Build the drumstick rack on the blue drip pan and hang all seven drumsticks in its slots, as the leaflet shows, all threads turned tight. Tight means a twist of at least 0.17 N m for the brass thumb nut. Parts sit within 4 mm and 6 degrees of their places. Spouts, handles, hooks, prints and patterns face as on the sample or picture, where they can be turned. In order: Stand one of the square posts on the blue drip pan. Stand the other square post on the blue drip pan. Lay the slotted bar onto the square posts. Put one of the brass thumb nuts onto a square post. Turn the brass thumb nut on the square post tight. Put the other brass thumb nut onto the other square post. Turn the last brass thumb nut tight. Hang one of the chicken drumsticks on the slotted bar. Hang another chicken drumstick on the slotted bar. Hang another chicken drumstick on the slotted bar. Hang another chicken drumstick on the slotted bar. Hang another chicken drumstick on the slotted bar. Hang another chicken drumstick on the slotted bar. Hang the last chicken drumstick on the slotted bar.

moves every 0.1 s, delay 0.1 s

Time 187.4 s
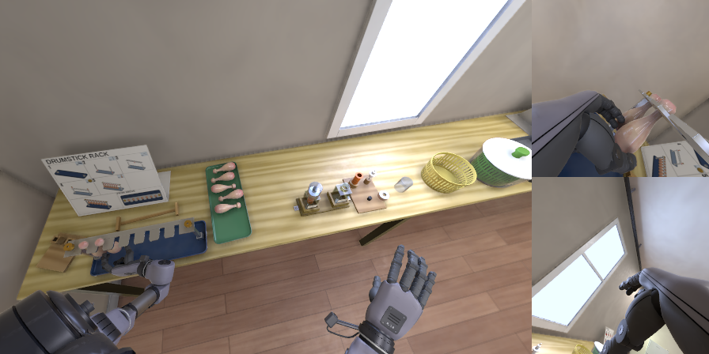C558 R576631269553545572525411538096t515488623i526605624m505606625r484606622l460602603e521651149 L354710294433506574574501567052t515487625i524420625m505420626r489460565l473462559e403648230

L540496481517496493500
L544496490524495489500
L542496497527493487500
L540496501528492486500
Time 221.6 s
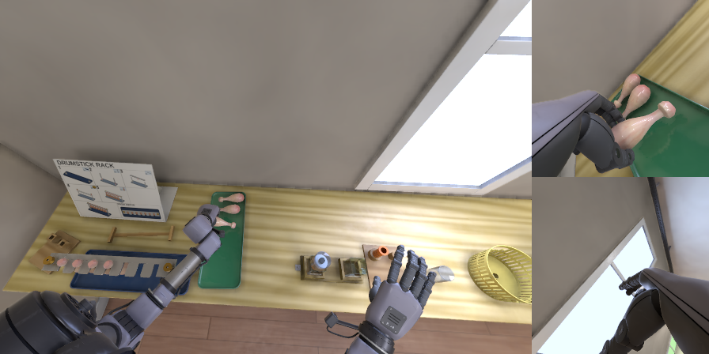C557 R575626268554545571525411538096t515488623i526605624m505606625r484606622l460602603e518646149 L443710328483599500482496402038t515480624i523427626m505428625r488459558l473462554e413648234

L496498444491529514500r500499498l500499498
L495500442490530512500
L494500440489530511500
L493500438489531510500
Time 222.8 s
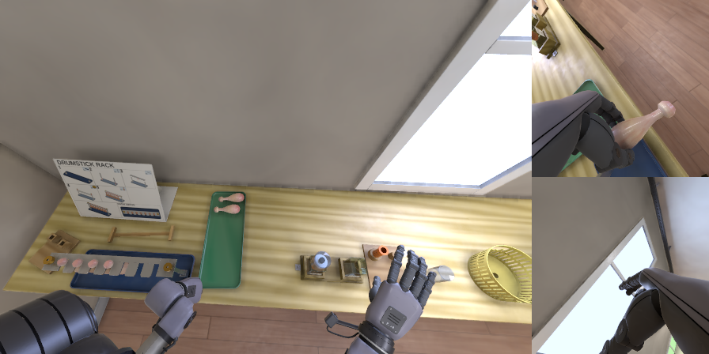C557 R575626268554545571525411538096t515488623i526605624m505606625r484606622l460602603e518646149 L424709258441579518420440502038t515480624i523427626m505428625r488457556l472460551e407626186

L462505489492525520500
L462505495493524522500
L464503499493523523500
L465501502492523525500
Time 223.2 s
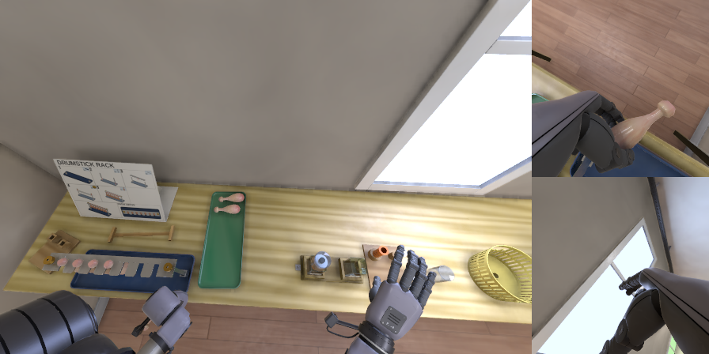C557 R575626268554545571525411538096t515488623i526605624m505606625r484606622l460602603e518646149 L407711254429562534449422536038t515480624i523427626m505428625r488457556l472460551e405624185

L469500504491522525500
L472499505491521525500
L476498504490520525500
L478497504489520526500
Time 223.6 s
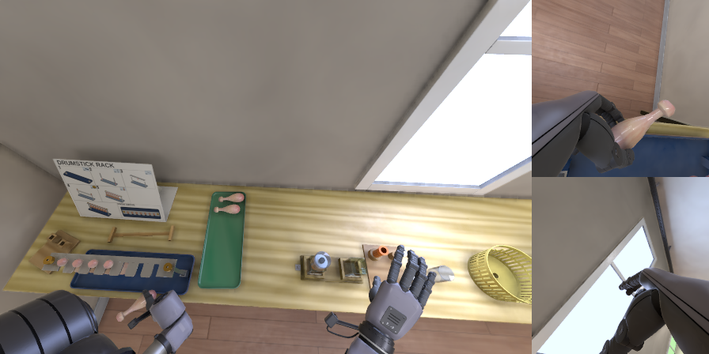C557 R575626268554545571525411538096t515488623i526605624m505606625r484606622l460602603e518646149 L393710256425540552495418556038t515480624i523427626m505428625r488457556l472460551e406627187

L482496503488519526500
L485496502487518525500
L486496502486518525500
L487496502486518525500
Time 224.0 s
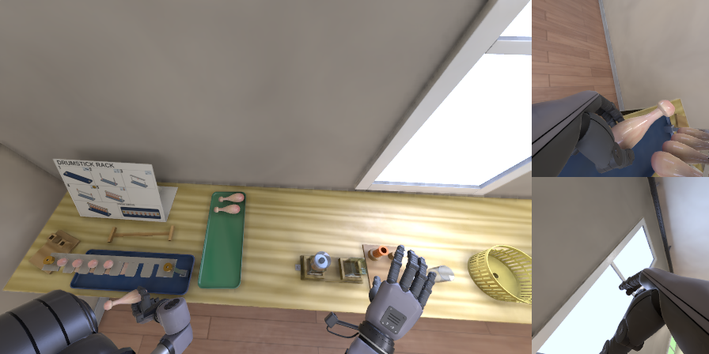C557 R575626268554545571525411538096t515488623i526605624m505606625r484606622l460602603e518646149 L385707258430523568542437565038t515480624i523427626m505428625r488457556l472460551e408631190

L489496501486517525500
L490496500485517525500
L492496501486516523500
L493496501487514521500
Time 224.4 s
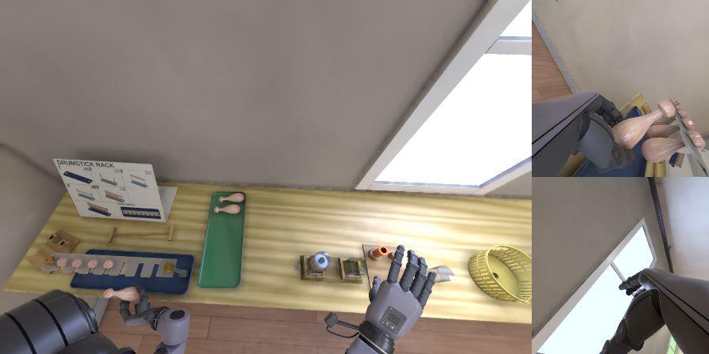C557 R575626268554545571525411538096t515488623i526605624m505606625r484606622l460602603e518646149 L381705259443516580576474559038t514480624i523427626m505428625r488457556l472460551e409633193

L494497500490510516500
L496498499493507511500
L498498500496506508500
L498499500497504507500
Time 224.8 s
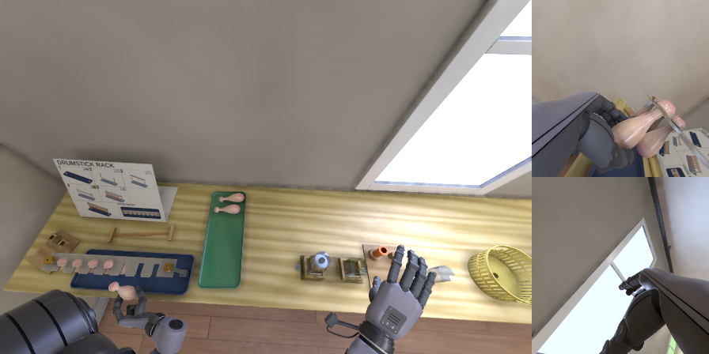C557 R575626268554545571525411538096t515488623i526605624m505606625r484606622l460602603e518646149 L379704259452515586587500549038t514480624i523427626m505428625r488457556l472460551e408634195

L498500500497503505500
L500500501498502503500
L500500500
L500499500
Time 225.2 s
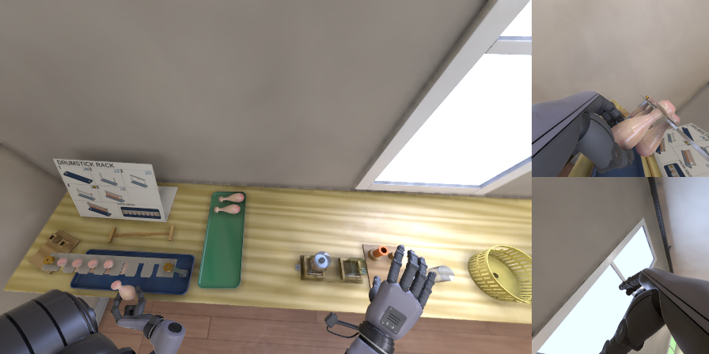C557 R575626268554545571525411538096t515488623i526605624m505606625r484606622l460602603e518646149 L379704260454515588589508545038t514480624i523427626m505428625r488457556l472460551e407634196

L499499500500500500500
hold
hold
hold
L500499509502500500500
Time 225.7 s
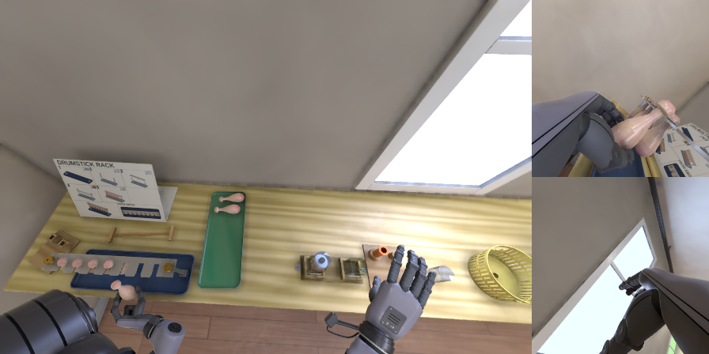C557 R575626268554545571525411538096t515488623i526605624m505606625r484606622l460602603e518646149 L379704260454515588589508545038t514480624i523427626m505428625r488457556l472460551e407634196

L500498518504500499500
L501499522t503489498i499507499
L501500520501500500500
L501500519
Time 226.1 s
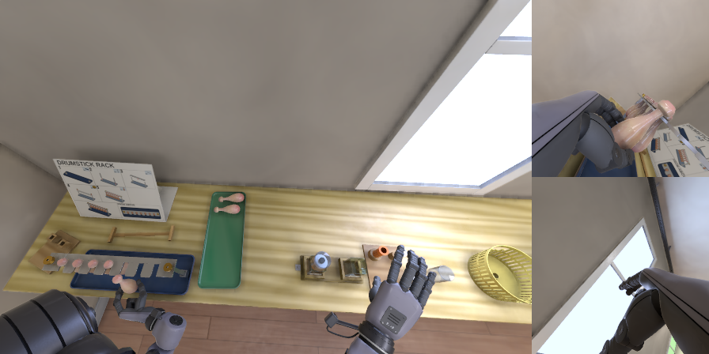C557 R575626268554545571525411538096t515488623i526605624m505606625r484606622l460602603e518646149 L379704266455512588589506545038t514480624i523427626m505428625r488457556l472460551e407636199

L501499519
L501500517501500500500
L501501515
L500501510503500500500
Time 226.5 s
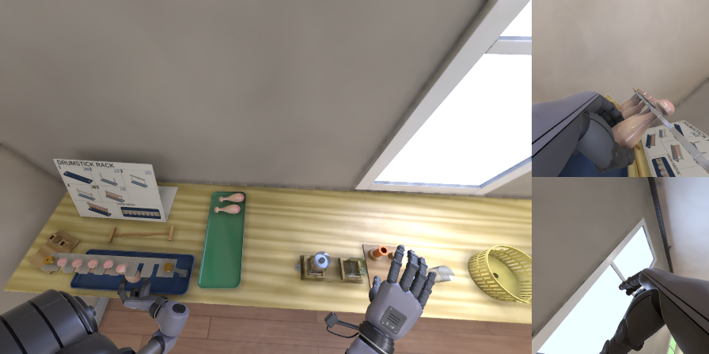C557 R575626268554545571525411538096t515488623i526605624m505606625r484606622l460602603e518646149 L379704274455511588589506545038t516480624i523427626m505428625r488457556l472460551e407638204

L500502506505500499500
L500504503505500499500
L501504503505500500500t500489498
hold
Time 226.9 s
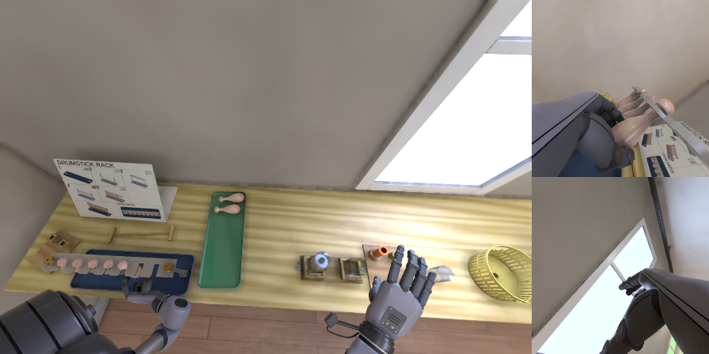C557 R575626268554545571525411538096t515488623i526605624m505606625r484606622l460602603e518646149 L379705277455506589589502545038t516480624i523427626m505428625r488457556l472460551e408640208

hold
hold
hold
hold
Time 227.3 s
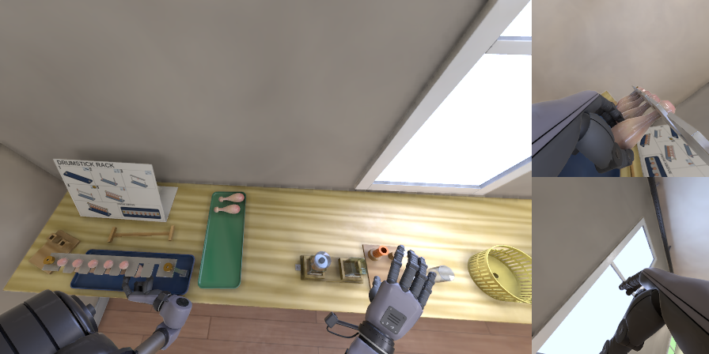C557 R575626268554545571525411538096t515488623i526605624m505606625r484606622l460602603e518646149 L380705278455504589589502545038t514480624i523427626m505428625r488457556l472460551e408641209

hold
Lt501494499i500504499m500502499
Lt501500500i500501500m500501500
Lt500501500i500499500m500499500
Li500499500
Lt500501500i500499500m500499500
Li500499500m500498500
Lt500505500i500495500m500495500
Li501494500m500494500r500502504l500501504
Lt501503500i500496500m500496500r500503506l501503505
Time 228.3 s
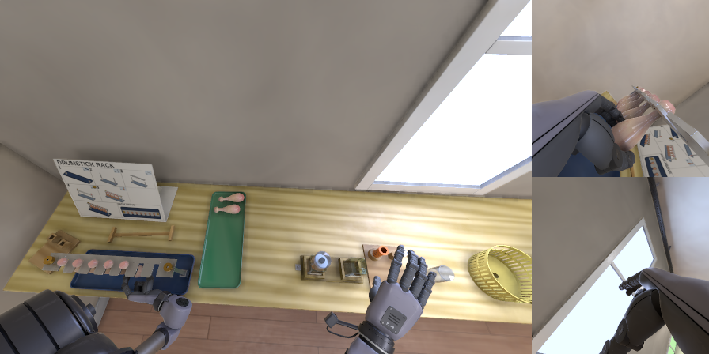C557 R575626268554545571525411538096t515488623i526605624m505606625r484606622l460602603e518646149 L380705278455504589589502545044t514484624i523424626m505424625r488457556l472460551e408641209

Lr500502508l501502506
L503500494l500501505
L509499482r500500504l500500504
L513499474500496495500
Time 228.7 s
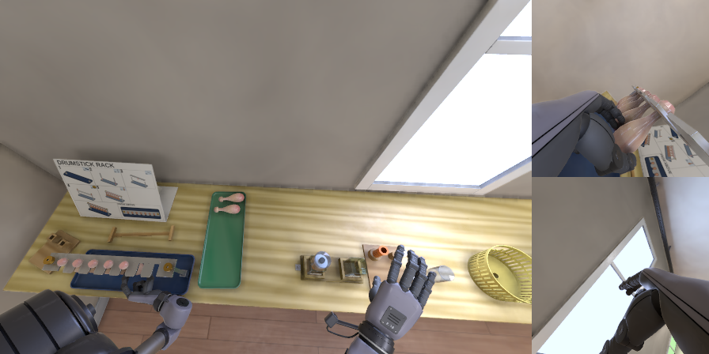C557 R575626268554545571525411538096t515488623i526605624m505606625r484606622l460602603e518646149 L380705277455504589589502545051t515487624i523420626m505420625r489460564l473462557e409641208

L512500472501488488500
L509501478501482481500r500500501
L507503485500479477500
L506504488499479474500
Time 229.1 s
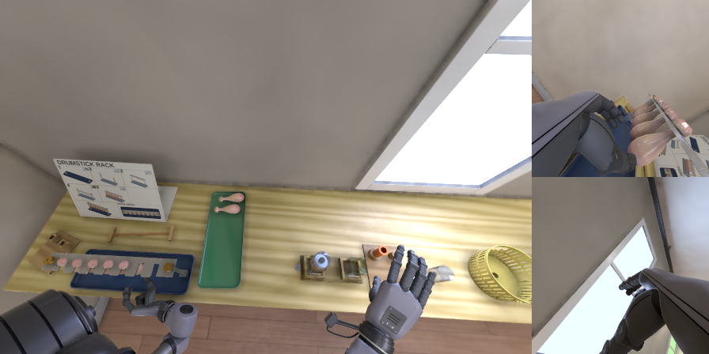C557 R575626268554545571525411538096t515488623i526605624m505606625r484606622l460602603e518646149 L384705265442512581580487559051t515487624i523420626m505420625r489460566l473462559e412638199

L508504489499481472500
L513503488497482471500
L520502488496484471500
L528501489495486470500
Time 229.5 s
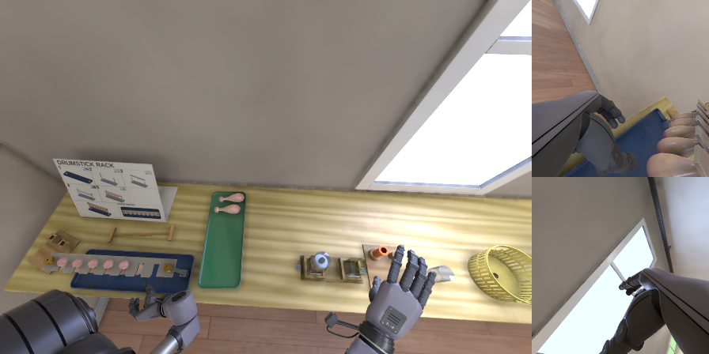C557 R575626268554545571525411538096t515488623i526605624m505606625r484606622l460602603e518646149 L388708259432541561547462579051t515487624i523420626m505420625r489460566l473462559e411634193

L536501489493488469500
L544501494492491470500
L552500501492493470500
L554501512493496474500
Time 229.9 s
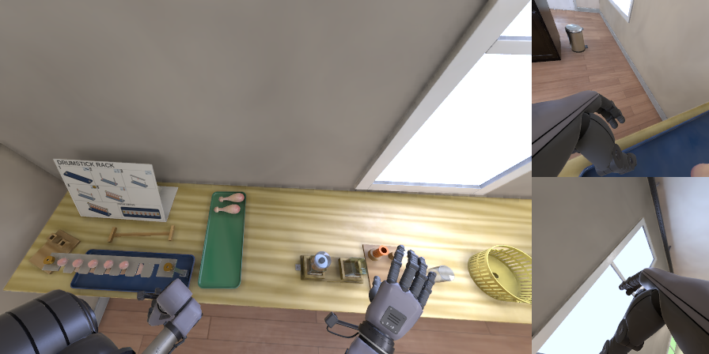C557 R575626268554545571525411538096t515488623i526605624m505606625r484606622l460602603e518646149 L404709254450575543512456589051t515487624i523420626m505420625r489460566l473462559e410631190

L553502524495500479500
L547504536497503484500
L541505544499504488500
L533505551500505492500
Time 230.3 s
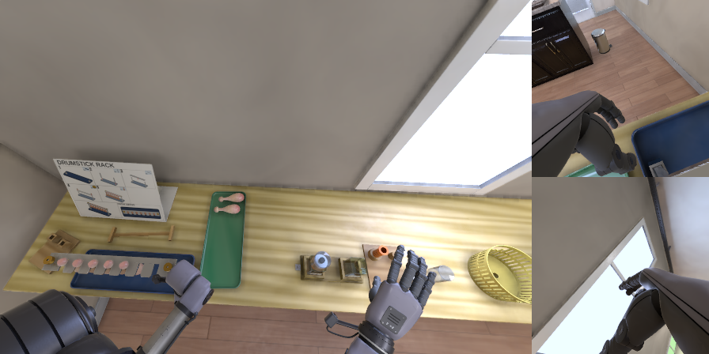C557 R575626268554545571525411538096t515488623i526605624m505606625r484606622l460602603e518646149 L428711263477590536497462593051t515487624i523420626m505420625r489460566l473462559e415638199

L527505554501506494500
L523504557501506495500
L520503558501505496500
L520501559501504496500
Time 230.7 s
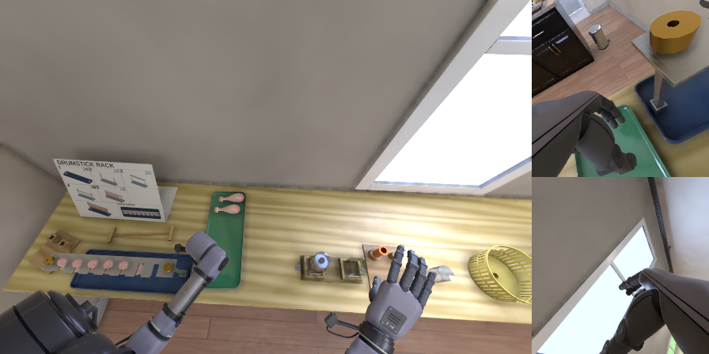C557 R575626268554545571525411538096t515488623i526605624m505606625r484606622l460602603e518646149 L442713286489592538501462592051t515487624i523420626m505420625r489460566l473462559e420648220

L520500559500504495500
L520498559500503494500
L519496558500502494500
L518494555499501494500
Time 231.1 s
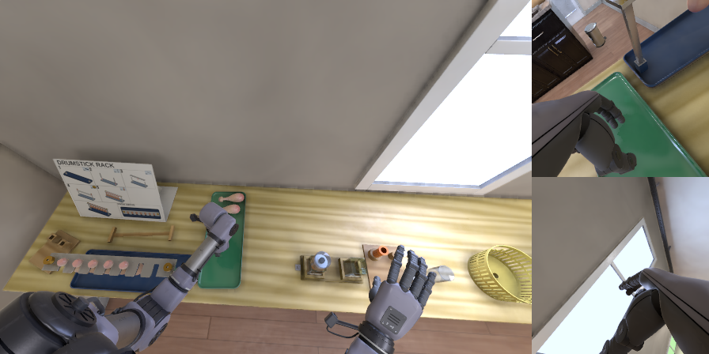C557 R575626268554545571525411538096t515488623i526605624m505606625r484606622l460602603e518646149 L451713313498592539503461592051t515487624i523420626m505420625r489460566l473462559e427650245

L518492553499500493500
L515492544500500494500
L511494534500499495500
L508495522500499496500
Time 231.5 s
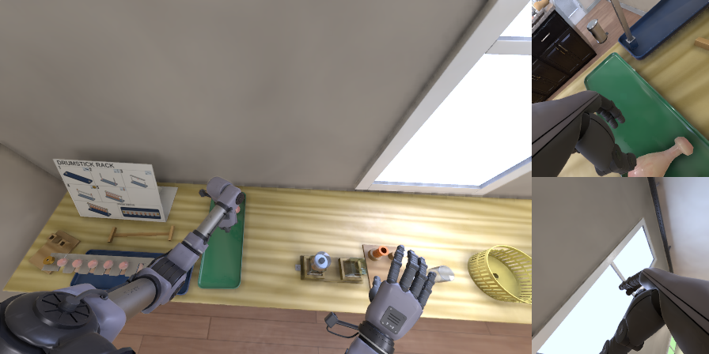C557 R575626268554545571525411538096t515488623i526605624m505606625r484606622l460602603e518646149 L459711335507593537500463593051t515487624i523420626m505420625r489460566l473462559e434646266

L504496513
L502499507500500499500
hold
L500500501
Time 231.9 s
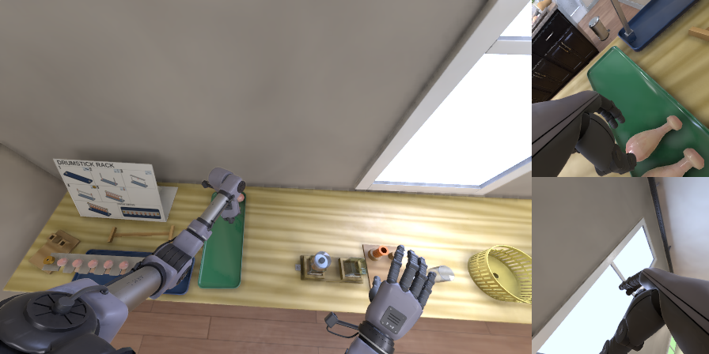C557 R575626268554545571525411538096t515488623i526605624m505606625r484606622l460602603e518646149 L462709342510592537498463593051t515487624i523420626m505420625r489460566l473462559e436644273

hold
hold
L500509504
L500518508501500499500
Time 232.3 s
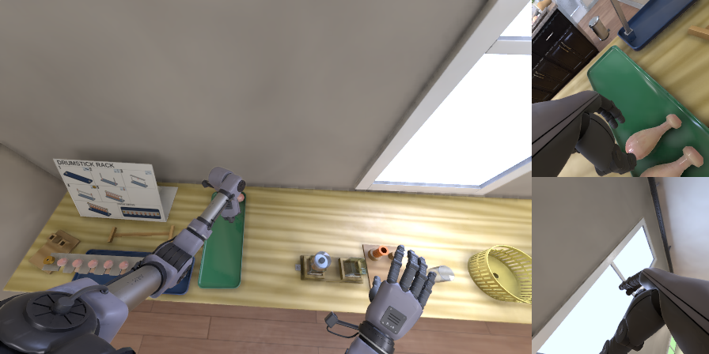C557 R575626268554545571525411538096t515488623i526605624m505606625r484606622l460602603e518646149 L462709343510592537498463593051t515487624i523420626m505420625r489460566l473462559e436644273

L502520510
L502519509
L502518507
L501515506
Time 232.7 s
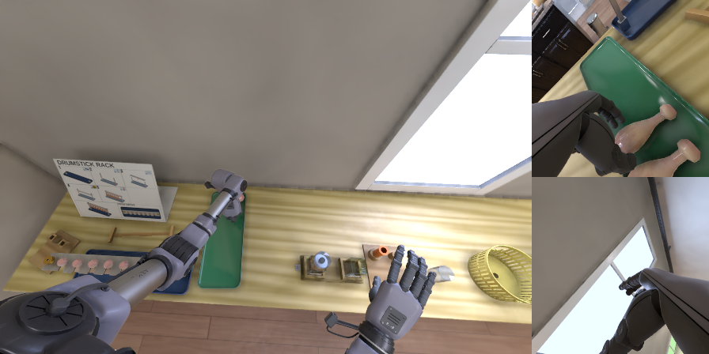C557 R575626268554545571525411538096t515488623i526605624m505606625r484606622l460602603e518646149 L462718347511592538498462593051t515487624i523420626m505420625r489460566l473462559e441641278

L501509504
hold
hold
hold
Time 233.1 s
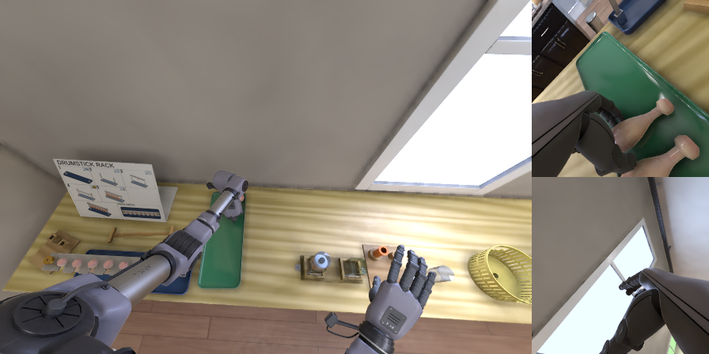C557 R575626268554545571525411538096t515488623i526605624m505606625r484606622l460602603e518646149 L463722348511592538498462593051t515487624i523420626m505420625r489460566l473462559e444640281

Lt500496500i500504500m500503500
Lt500495500i500505500m500505500
Lt500495500i500505500
Lt500496500i499506500m500505500
Lt500496500i499506500m500505500
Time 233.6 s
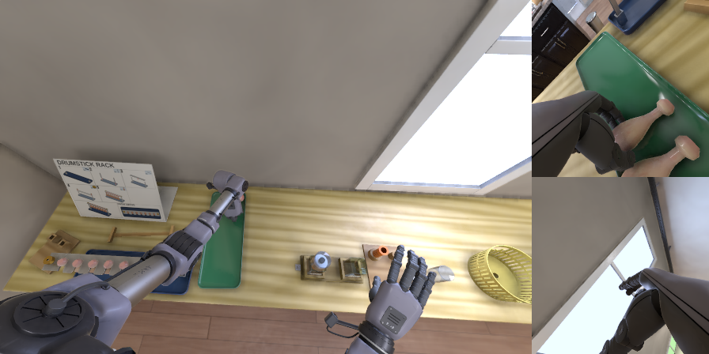C557 R575626268554545571525411538096t515488623i526605624m505606625r484606622l460602603e518646149 L463722348511592538498462593043t515482624i523424626m505425625r489460566l473462559e444640281

Lt500501500i500501499m500505500
Lt500499500i500503499m500501500
L500500500t500494499i500504499m500501499r500500499
Lt501488498i499506499m500502499r500500497l500500498
